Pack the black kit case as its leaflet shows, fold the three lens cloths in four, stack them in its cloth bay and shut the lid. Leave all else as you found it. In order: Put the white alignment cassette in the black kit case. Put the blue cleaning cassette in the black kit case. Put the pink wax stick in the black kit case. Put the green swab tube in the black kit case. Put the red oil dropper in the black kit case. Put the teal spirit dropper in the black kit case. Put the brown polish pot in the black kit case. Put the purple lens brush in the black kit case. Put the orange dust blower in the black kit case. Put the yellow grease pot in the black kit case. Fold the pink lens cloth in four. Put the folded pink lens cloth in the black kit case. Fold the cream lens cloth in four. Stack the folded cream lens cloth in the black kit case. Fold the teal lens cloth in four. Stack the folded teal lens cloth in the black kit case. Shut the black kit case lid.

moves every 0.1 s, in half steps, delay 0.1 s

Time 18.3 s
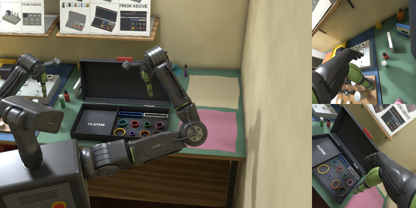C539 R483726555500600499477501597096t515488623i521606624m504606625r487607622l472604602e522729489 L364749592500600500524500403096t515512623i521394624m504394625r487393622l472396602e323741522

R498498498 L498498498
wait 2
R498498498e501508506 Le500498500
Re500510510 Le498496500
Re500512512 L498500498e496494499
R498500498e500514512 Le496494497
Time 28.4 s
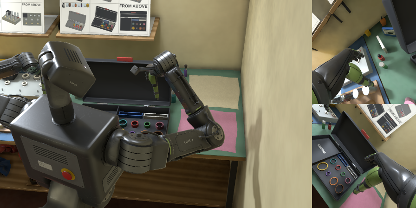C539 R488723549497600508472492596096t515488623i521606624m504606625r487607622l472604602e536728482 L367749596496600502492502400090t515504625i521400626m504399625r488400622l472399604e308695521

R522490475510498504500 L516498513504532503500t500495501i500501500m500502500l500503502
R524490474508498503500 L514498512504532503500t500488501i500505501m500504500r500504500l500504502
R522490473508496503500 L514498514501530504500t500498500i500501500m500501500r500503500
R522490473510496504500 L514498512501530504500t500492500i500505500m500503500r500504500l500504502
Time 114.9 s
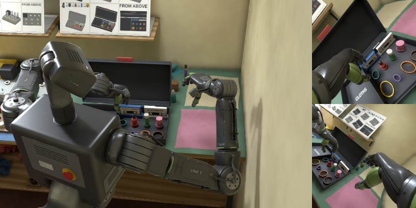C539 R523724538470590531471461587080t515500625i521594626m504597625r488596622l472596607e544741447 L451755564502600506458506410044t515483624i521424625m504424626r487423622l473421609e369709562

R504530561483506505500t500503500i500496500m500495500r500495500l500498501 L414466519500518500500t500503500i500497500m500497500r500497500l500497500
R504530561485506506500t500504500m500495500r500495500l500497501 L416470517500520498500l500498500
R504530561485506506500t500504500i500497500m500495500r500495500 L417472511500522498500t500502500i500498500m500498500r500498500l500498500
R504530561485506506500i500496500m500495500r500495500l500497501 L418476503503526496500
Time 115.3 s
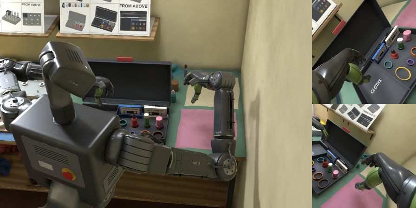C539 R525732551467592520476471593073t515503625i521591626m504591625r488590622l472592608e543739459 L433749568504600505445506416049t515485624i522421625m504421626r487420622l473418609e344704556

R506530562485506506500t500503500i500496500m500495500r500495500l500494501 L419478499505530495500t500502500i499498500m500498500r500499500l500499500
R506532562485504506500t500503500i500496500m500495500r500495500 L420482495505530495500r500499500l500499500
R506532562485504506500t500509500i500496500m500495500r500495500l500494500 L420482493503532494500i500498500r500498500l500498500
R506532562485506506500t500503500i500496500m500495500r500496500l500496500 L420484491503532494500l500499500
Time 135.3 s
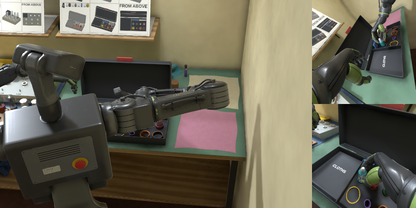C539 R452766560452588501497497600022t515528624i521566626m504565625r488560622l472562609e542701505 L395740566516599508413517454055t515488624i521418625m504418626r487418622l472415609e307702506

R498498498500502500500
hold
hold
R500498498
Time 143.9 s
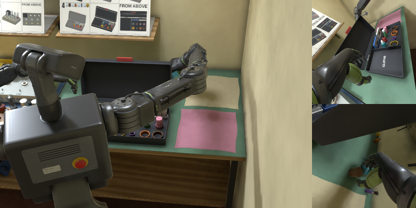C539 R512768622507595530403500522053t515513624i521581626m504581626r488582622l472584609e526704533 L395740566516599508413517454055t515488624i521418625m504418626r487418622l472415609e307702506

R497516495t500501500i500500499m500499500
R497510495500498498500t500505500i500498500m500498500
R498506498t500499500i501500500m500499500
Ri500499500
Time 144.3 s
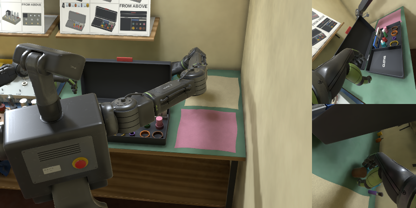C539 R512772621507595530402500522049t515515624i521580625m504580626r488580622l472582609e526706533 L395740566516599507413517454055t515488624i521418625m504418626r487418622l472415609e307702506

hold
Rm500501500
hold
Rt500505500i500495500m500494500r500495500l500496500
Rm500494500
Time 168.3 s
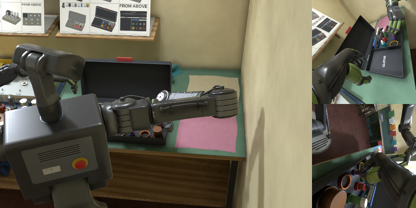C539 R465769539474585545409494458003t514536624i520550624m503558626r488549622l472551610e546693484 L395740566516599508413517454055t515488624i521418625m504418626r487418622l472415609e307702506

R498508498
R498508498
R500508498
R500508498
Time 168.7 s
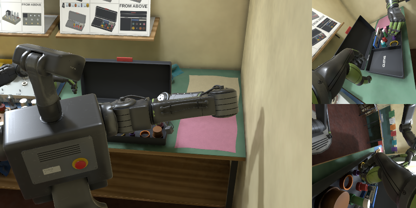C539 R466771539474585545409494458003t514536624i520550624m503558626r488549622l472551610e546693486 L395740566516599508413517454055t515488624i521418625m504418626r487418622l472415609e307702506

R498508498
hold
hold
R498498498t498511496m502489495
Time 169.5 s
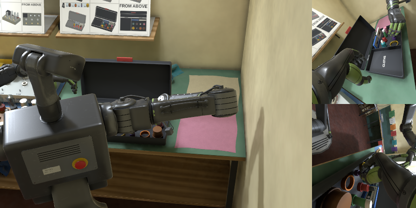C539 R465773539474585545409494458003t513536624i521549624m504558626r488549622l472551610e546694487 L395740566516599508413517454055t515488624i521418625m504418626r487418622l472415609e307702506

hold
R500498500t499508498i500498500m500492497
Rt500502499i500499500m500498499
Rt500499500i500502500m500501500r500501500l500501500
Rt500497500i500504500m501503500r500504500l500504500
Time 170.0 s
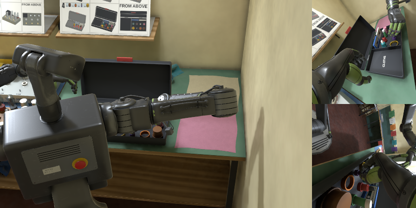C539 R465772539474585545409494458003t514535624i521549624m504558626r488549622l472551610e546694486 L395740566515599508413517454055t515488624i521418625m504418626r487418622l472415609e307702506

Rt500495500i500508500m500505500r500507500l500506500
Rt501490500i500514501m500508499r500516500l500516500
Rt501494500i500513501m500506499l500513500
R498498498t501497500i500509501r500510500
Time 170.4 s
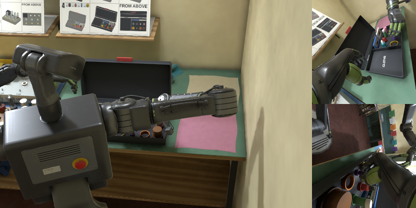C539 R466773539474585545409494458015t514530624i521557624m504564626r488556622l472558610e546694487 L395740566516599508413517454055t515488624i521418625m504418626r487418622l472415609e307702506

Rm500501500r500504500l501504499
Rm500499500
hold
Ri500501500l500501500
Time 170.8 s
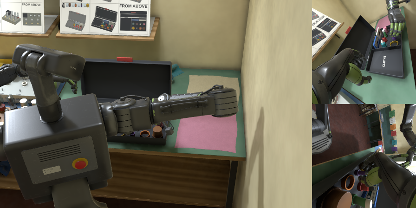C539 R466773539474585545409494458024t515527624i521565625m504567625r488566622l473568609e546694487 L395740566516599508413517454055t515488624i521418625m504418626r487418622l472415609e307702506

hold
hold
hold
hold
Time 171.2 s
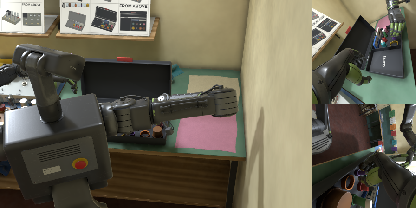C539 R466773539474585545409494458024t515527624i521566625m504566625r488567622l473569609e546694487 L395740566516599508413517454055t515488624i521418625m504418626r487418622l472415609e307702506

hold
hold
hold
hold
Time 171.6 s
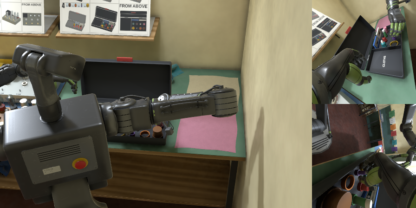C539 R466773539474585545409494458024t515527624i521566625m504566625r488567622l473569609e546694487 L395740566516599508413517454055t515488624i521418625m504418626r487418622l472415609e307702506

hold
hold
hold
R498494498 L496498499502502500500
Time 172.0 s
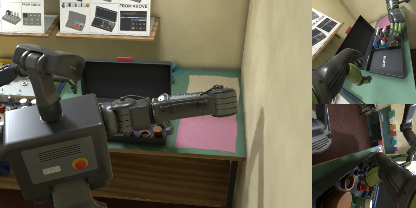C539 R466773539474585545409494458024t515527624i521566625m504566625r488567622l473569609e546694487 L395740566516599508413517454055t515488624i521418625m504418626r487418622l472415609e307702506

R498486498 L493500503
R498476498 L491502509504504503500
R500468498 L486504514507508505500
R501460496 L483506520509510507500
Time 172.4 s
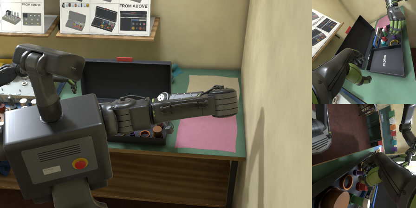C539 R465770539474585545409494458024t515527624i521566625m504566625r488567622l473569609e546693485 L394741567515599509412517456055t515488624i521418625m504418626r487418622l472415609e307703506

R503456496500502500500t500499500i500501500m500501500r500501500l500501500 L480508521509510507500
R514456498498508500500 L480508523511510508500
R528458500494512499500t500498500i500503500m500503500r500503500l500503500 L478506523511512508500
R544460503492520497500 L480506521511512508500
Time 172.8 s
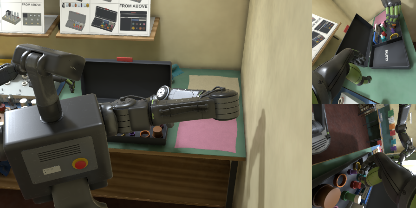C539 R467762539475586545408494461026t515526624i521567625m504567625r488567622l473569609e546691479 L390743572510598514408515464055t515488624i521418625m504418626r487418622l472415609e309704507

R556464505490526496500t500496500i500504500m500504500r500504500l500504500 L480508521509510507500t500499500
R564466504488528498500 L480508521509510507500
R566466504488528498500t500496500i500504500m500504500r500504500l500504500 L478508523511512506500
R568466507488530496500 L480508523511512506500
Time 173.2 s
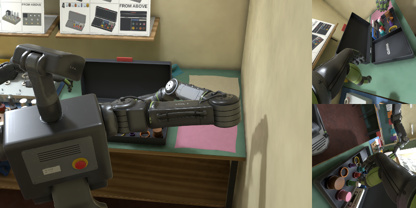C539 R479754540484589542403493478033t515523624i521571625m504571625r488571622l473573609e545687468 L386744578506598520405512473055t515488624i521418625m504418626r487418622l472415609e310706508

R566466506486530496500t500496500i500503500m500504500r500503500l500503500 L482508523511510508500
R562470506486530498500m500502500 L488510526511510508500
R556474505486530500500t500497500i500503500m500503500r500503500l500503500 L491512529511510506500e513500510
R550476502486528500500 L495512532514508504500e515506510
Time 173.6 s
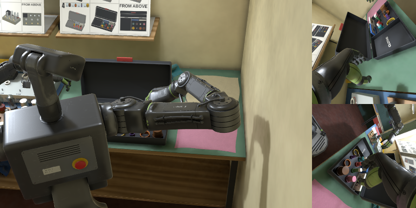C539 R494748542495593535400494500040t515519624i521574625m504575625r488575622l473577609e542683459 L383747584503596528402508482054t515488624i521418625m504418626r487418622l472415609e312707509

R546478501486528502500t500497500i500503500m500503500r500503500l500503500 L497510534514508504500e517510511
R542480503488528502500 L499512534514508504500e520512513
R542482503487530504500t501496500i500503500m500503500r500503500l500503500 L497514534514508504500e518512511
R542480503485530504500 L499512532514508504500e520508513
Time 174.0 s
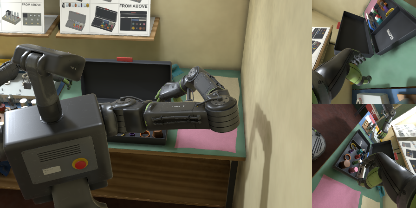C539 R505743542500597526403494522046t514516624i521577625m504578625r488578622l473580609e540679456 L382750592502593537401506489054t515488624i521418625m504418626r487418622l472415609e316709512

R540482502485528504500t500497500i500503500m500503500r500503500l500503500 L499512532514508504500
R540482502485528504500 L499512534515508504500
R542480503486528502500t500497500i500503500m500503500r500503500l500503500 L499512534515508504500
R542480501486528502500e496488499 L499512534514510504500
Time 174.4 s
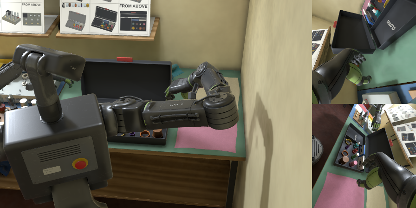C539 R514740543501599515410495543052t515513624i521580625m504581625r488581622l472583609e539675456 L382752600502589546400504496054t515488624i521418625m504418626r487418622l472415609e320712515

R540482500487528504500t500497500i500503500m500503500r500503500l500503500e500502498 L499512532514510504500
R538484502487526504500 L497512530512508502500
R532486501489522502500r500502500 L498508526512506502500
R520488499492516501500 L497506518508504503500
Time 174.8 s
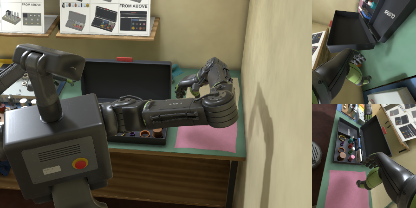C539 R523737543501600504421498561058t515510624i521583625m504584625r488584622l472586609e538674456 L382755607503584554400502503054t515488624i521418625m504418626r487418622l472415609e326714517

R512492498496510499500 L498502510506502503500
R505496497498504500500
hold
R498498498 L498498498
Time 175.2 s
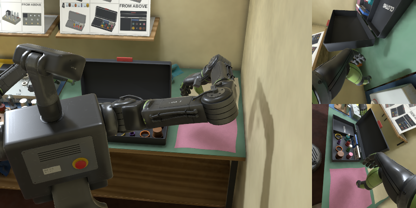C539 R527735543501600500427500568059t515510624i521584625m504584625r488585622l472587609e538672456 L382757610503582557400500505054t515488624i521418625m504418626r487418622l472415609e328715518

L498498498
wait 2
L496498497
L494496497
hold
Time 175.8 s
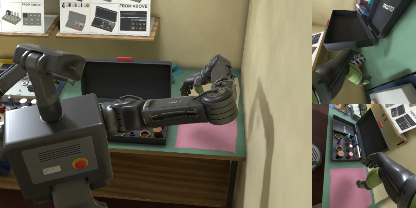C539 R527735543501600500426501568059t515510624i521584625m504584625r488585622l472587609e538672456 L382757610502582557400500505054t515488624i521418625m504418626r487418622l472415609e328715518

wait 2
R498496500 L498498498
L496498497 B500500499
R496498501 L494498497 B500500498
R495498503 L493498495500498500500 B500500497
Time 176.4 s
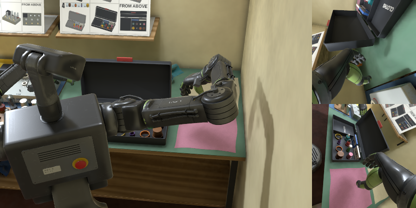C539 R527735543500600500426500568059t515510624i521584625m504584625r488585622l472587609e538672456 L382756610503582557400500505054t515488624i521418625m504418626r487418622l472415609e327715518

R493498503500498500500 L491498494 B500500496
R493496505 L486498496500498500500 B500500495
R491496507500496500500 L485498496500498498500 B500500494
R489498508 L483498493500496498500 B500500493
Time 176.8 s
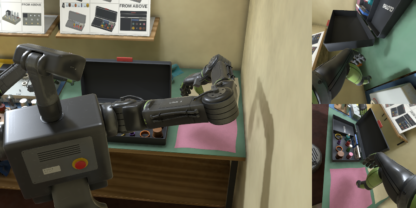C539 R527735543500600500427501568059t515510624i521584625m504584625r488585622l472587609e538672456 L382756610502582557400500505054t515488624i521418625m504418626r487418622l472415609e327715518

R488498510502496500500 L483498493 B500501492
R488498512 L479498493500496500500 B500501491
R486496514500496500500 L477498492500496500500 B500500490
R483496516500496500500 L475498492500496500500 B500500489
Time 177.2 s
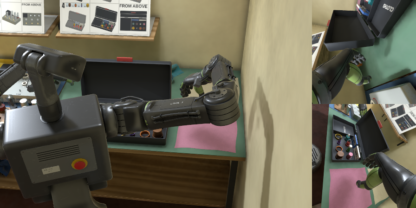C539 R527735543500600500426500568059t515510624i521584625m504584625r488585622l472587609e539673456 L381756610503582557400500505054t515488624i521418625m504418626r487418622l472415609e325716519

R485498516500494500500 L475498492500496500500 B500500488
R483498518500494500500 L473498492500494500500 B500500487
R481496519500494500500 L469498491500494500500 B500500486
R481498519500494500500 L467498489500494500500e476492488 B500501485
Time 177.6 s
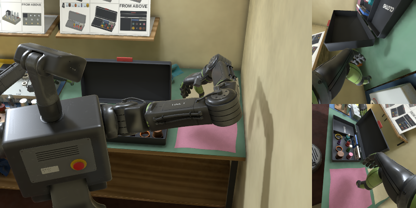C539 R527735544500600500426500567059t515510624i521584625m504584625r488585622l472587609e541673456 L381756610503582557400500504054t515488624i521418625m504418626r487418622l472415609e323716520

R478498521500494500500 L465498488500494500500 B500501484
R478496523500494498500 L463496490500494500500 B500501484
R478496525502494498500 L463498490500494500500 B500500483
R478498525502494500500 L461498488500492500500 B500500482
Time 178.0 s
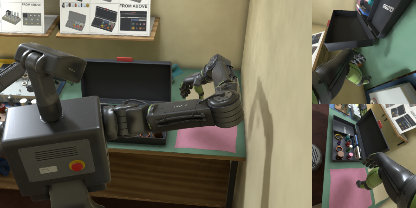C539 R526735544501600499426501567059t515510624i521584625m504584625r488585622l472587609e543675456 L381756610503582557400500505054t515488624i521418625m504418626r487418622l472415609e320715521

R476498526500492500500 L461498488500492500500 B500501481
R474498526500492500500 L459498487500492500500 B500501481
R471496528500492500500 L456498487500492500500 B500501480
R473496528500492500500 L454498487500492500500 B500500480
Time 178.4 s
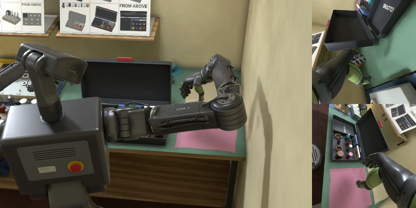C539 R527735544501600500426501568059t515510624i521584625m504584625r488585622l472587609e545677456 L381756610503582557400500504054t515488624i521418625m504418626r487418622l472415609e318715522

R473498530500492500500 L456498487500492500500 B500500479
R473498532502492500500 L454498487500492500500e469492479 B500501478
R473498532502490500500 L452496486500490500500e467492477 B500501477
R469496531500490500500 L450496486500490500500e467490477 B499501477
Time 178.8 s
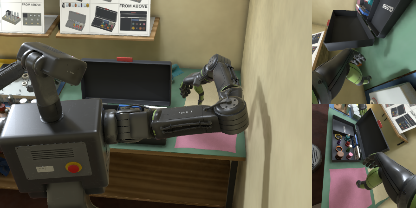C539 R527735544500600500426500568059t515510624i521584625m504584625r488585622l472587609e547681455 L381757610503582557400500505054t515488624i521418625m504418626r487418622l472415609e315715524

R469496531500490500500 L450498486500490500500 B499500477
R468498533500490500500 L450498486500490500500 B500501477
R468498533500490498500 L450498484500492500500 B500501476
R468498535500490500500 L448500486500492500500 B500501476
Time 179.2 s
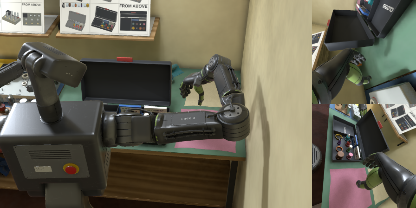C539 R526735544500600500426500567059t515510624i521584625m504584625r488585622l472587609e549688455 L381756610502582557400500504054t515488624i521418625m504418626r487418622l472415609e312713526

R468496535502490500500 L446498485500490500500 B500500476
R468496535502490500500 L446496485500490500500 B500501475
R468498535500490500500 L446498483500490500500 B500501475
R466498535500490500500 L446500483500490500500 B500501475
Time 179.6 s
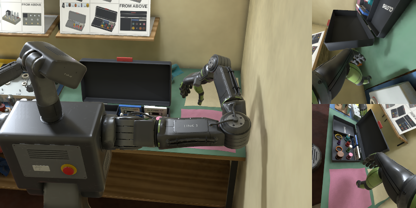C539 R526735544500600500426500567059t515510624i521584625m504584625r488585622l472587609e551697456 L381756610502582557400500504054t515488624i521418625m504418626r487418622l472415609e310713527

R466496537500490498500e495554558 L446500485500490500500 B500500475
R468496537500490498500 L446498485500490500500 B500501474
R468500535500490500500 L446498485500488500500 B500501474
R466498537500490500500 L446498483500490500500 B500501474
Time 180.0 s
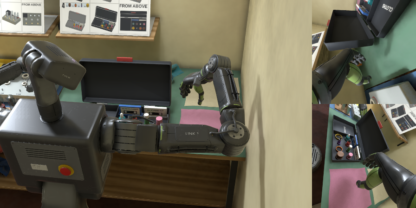C539 R526735544500600500426501567059t515510624i521584625m504584625r488585622l472587609e550708459 L380756610502582557400500504054t515488624i521418625m504418626r487418622l472415609e308712529

R466496537500490500500 L444498483500490500500 B500500475
R468498537500490500500 L446498483500490500500 B500501475
R468498535500490500500 L448498486500490500500 B500501475
R468498535502490500500 L448498486500490500500 B500501475
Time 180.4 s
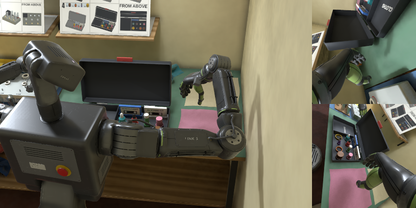C539 R526735544500600499426500567059t515510624i521584625m504584625r488585622l472587609e548714461 L380756610502582557400500504054t515488624i521418625m504418626r487418622l472415609e306710530

R468496535502490500500 L446498483500490500500 B500500475
R468498535500490500500 L448496484500490500500 B500501475
R468498533500490498500 L450498484500490500500 B500501476
R468498535500490498500 L450498486500490500500 B500501476
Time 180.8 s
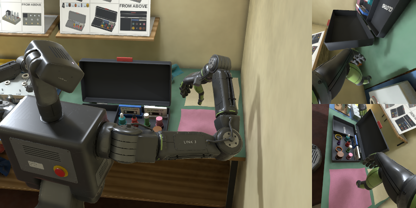C539 R526735544500600500426500567059t515510624i521584625m504584625r488585622l472587609e546717462 L380756610502582557400500504054t515488624i521418625m504418626r487418622l472415609e305708531

R470498534500490500500 L450498486500490500500 B500500477
R473498532500492500500 L452498486500490500500 B500500477
R473498532502492500500 L454498485500492500500 B500501477
R473498532502492500500 L456496485500492500500 B500501477
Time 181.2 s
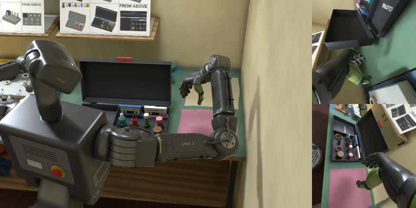C539 R526735544501600499426501567059t515510624i521584625m504584625r488585622l472587609e543718463 L380757610502582557400500504054t515488624i521418625m504418626r487418622l472415609e304706532

R471498532500490500500 L456498487500492500500 B500501478
R473496530500492500500 L455498489500490500500 B500500479
R475498528500492500500 L457498487500492500500 B499500480
R478498527502492500500 L460498486500492500500 B499501481
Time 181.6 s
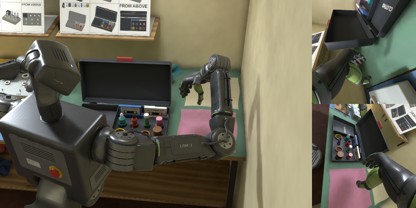C539 R526735544500600500426501567059t515510624i521584625m504584625r488585622l472587609e541718464 L380756610502582557400500504054t515488624i521418625m504418626r487418622l472415609e304703533

R478498525502492500500 L460496486500492500500 B500501481
R476498525500492500500 L459498487500492500500 B500501481
R478498527500492500500 L463500490500494500500 B500500482
R480498525500494500500 L467498491500494500500 B500500483
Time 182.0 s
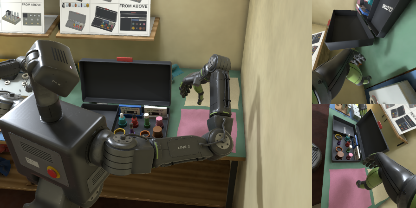C539 R526735544500600500426500567059t515510624i521584625m504584625r488585622l472587609e539718464 L380756610503582557400500504054t515488624i521418625m504418626r487418622l472415609e304699533

R480498521500494500500 L467496489500492500500 B500500484
R483498520500494500500 L469496489500494502500 B500501485
R483498518502494500500 L469498489500494502500e487496482 B500501486
R483498518500494500500 L471498491500494500500e489498480 B500501486
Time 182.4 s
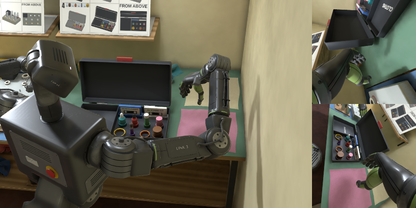C539 R526735544500600500426500567059t515510624i521584625m504584625r488585622l472587609e537717464 L380756610502582557400500504054t515488624i521418625m504418626r487418622l472415609e305696533

R483498518500496500500 L473496492500494500500 B500500487
R485498516500496498500 L475496490500496500500 B500500488
R488498512502496500500 L479498491500496500500 B500500489
R490498511502496500500 L481498493500496500500 B500500490
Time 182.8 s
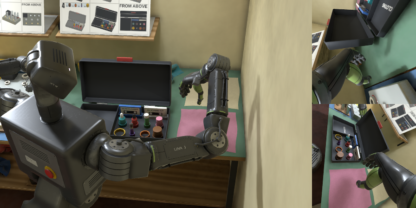C539 R526735544501600500426501567059t515510624i521584625m504584625r488585622l472587609e535717464 L380756610502582557400500504054t515488624i521418625m504418626r487418622l472415609e305695533

R490498513500496500500 L483498493500496500500 B500500491
R490498511 L483496493 B500501492
R491498507500498500500 L485498494500498500500 B500501493
R493498505 L487498494 B500500494
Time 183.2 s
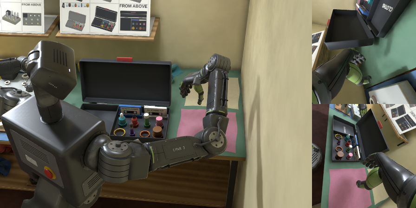C539 R526735544500600500426501567059t515510624i521584625m504584625r488585622l472587609e534716464 L380756610502582557400500504054t515488624i521418625m504418626r487418622l472415609e306694534

R495498505500498500500 L491498494500498500500 B500500495
R497498504500498500500 L495496495 B500500496
L496496497500498500500 B500500497
R498498500 L496496497
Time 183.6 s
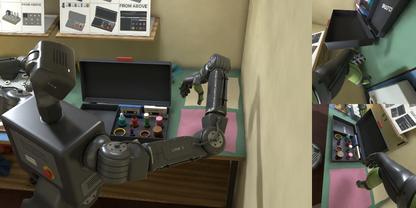C539 R526735544500600499426501567059t515510624i521584625m504584625r488585622l472587609e533716464 L380757610503582557400500504054t515488624i521418625m504418626r487418622l472415609e306693534

R498498498502498500500
R498498498
R500498498500500500500
hold
